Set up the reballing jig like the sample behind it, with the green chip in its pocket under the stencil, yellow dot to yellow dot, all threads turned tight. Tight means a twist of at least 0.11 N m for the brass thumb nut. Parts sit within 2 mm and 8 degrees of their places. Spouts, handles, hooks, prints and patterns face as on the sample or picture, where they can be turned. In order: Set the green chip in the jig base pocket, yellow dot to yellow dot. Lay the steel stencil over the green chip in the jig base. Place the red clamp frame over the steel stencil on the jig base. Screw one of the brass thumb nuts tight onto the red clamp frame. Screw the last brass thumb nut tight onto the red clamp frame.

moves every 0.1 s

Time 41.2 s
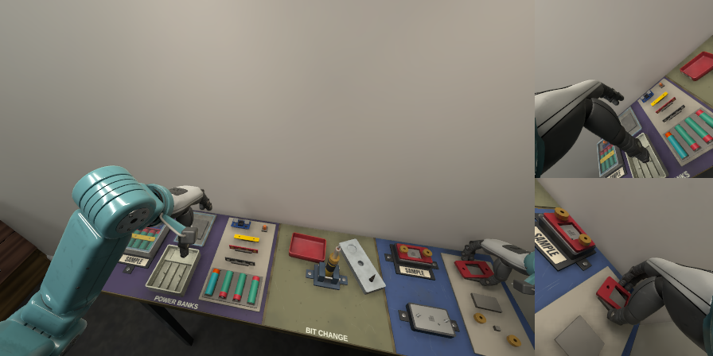C544 R638648315500600500502500600048t515515624i524577626m506578625e606601229 L462604317500600499483499401096t515512623i521394624m504394625e413605267

Rt500499500i500495500m500495500
Rt500499500i500495500m500495500
Ri500495500m500495500
Ri500495500m500495500
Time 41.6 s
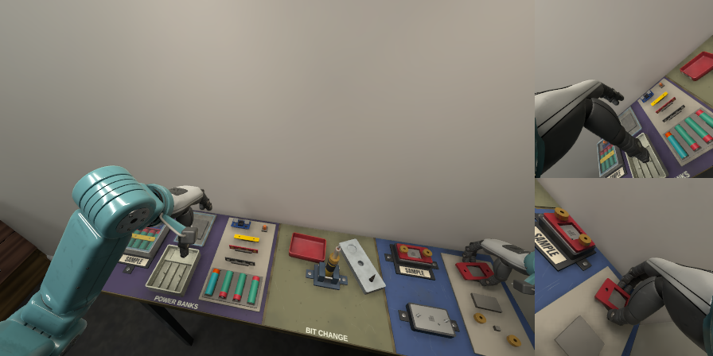C544 R638648315500600500502500600043t515514624i524572626m506572625e606601229 L462604317500600499483499401096t515512623i521394624m504394625e413605267

Ri500494500m500495500
Rt500503500i500499500m501500500
Rt501509499i500499499m500500499
Rt501512499i499498499m500499499
